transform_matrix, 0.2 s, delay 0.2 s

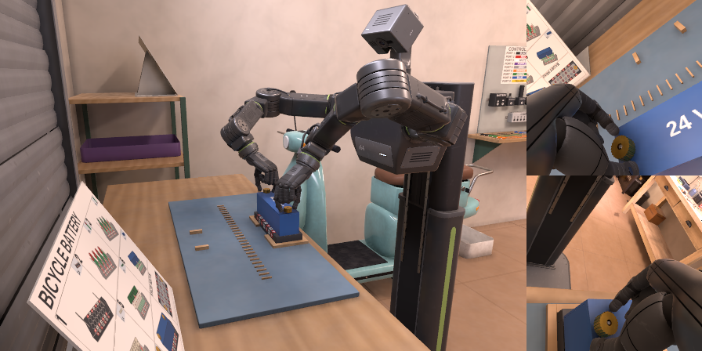R 438 -90 114, 0 0 -100, -78 63 0, 19, tips 12 17 105, 12 61 105, 6 37 62, -8 34 55, -18 33 50. L 437 91 114, 0 0 -100, -97 -23 0, 19, tips 13 -18 104, 13 -62 105, 6 -36 62, -8 -34 55, -18 -33 50. Base. Camera 791 997 461, -29 -92 -26, -95 30 -1
right matrix: -0.626 -0.780 -0.003 0.438 -0.780 0.626 -0.001 -0.090 0.003 0.001 -1.000 0.114; gripper: 0.019; thumb: 0.012 0.017 0.105; index: 0.012 0.061 0.105; middle: 0.006 0.037 0.062; ring: -0.008 0.034 0.055; little: -0.018 0.033 0.050
left matrix: 0.228 -0.974 0.003 0.437 -0.974 -0.228 0.005 0.091 -0.004 -0.004 -1.000 0.114; gripper: 0.019; thumb: 0.013 -0.018 0.104; index: 0.013 -0.062 0.105; middle: 0.006 -0.036 0.062; ring: -0.008 -0.034 0.055; little: -0.018 -0.033 0.050
base: 0.000 0.000 0.000

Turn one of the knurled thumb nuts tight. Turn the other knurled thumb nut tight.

right matrix: -0.634 -0.773 -0.003 0.438 -0.773 0.634 -0.002 -0.090 0.004 0.001 -1.000 0.115; gripper: 0.011; thumb: 0.012 0.023 0.105; index: 0.012 0.055 0.105; ring: -0.008 0.034 0.056
left matrix: 0.219 -0.976 0.002 0.437 -0.976 -0.219 0.006 0.091 -0.005 -0.003 -1.000 0.114; gripper: 0.013; thumb: 0.012 -0.022 0.104; index: 0.013 -0.059 0.105; ring: -0.008 -0.033 0.055; little: -0.018 -0.034 0.049
